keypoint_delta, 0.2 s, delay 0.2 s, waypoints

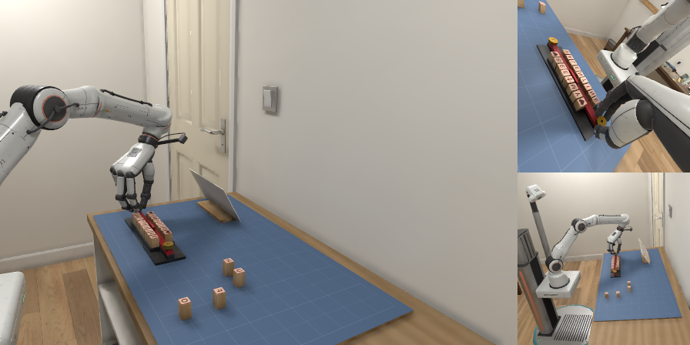R -367 426 1157, 1 100 -1, -45 0 -89, 17, tips 21 47 176, 34 84 178, 9 86 178, -14 61 80, -31 59 72. Base. Camera 489, 1 26 97, 100 -3 0

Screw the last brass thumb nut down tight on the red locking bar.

R502500500500500478492500523t502513496i499494498m499493497r500500500l501500500 B500501500
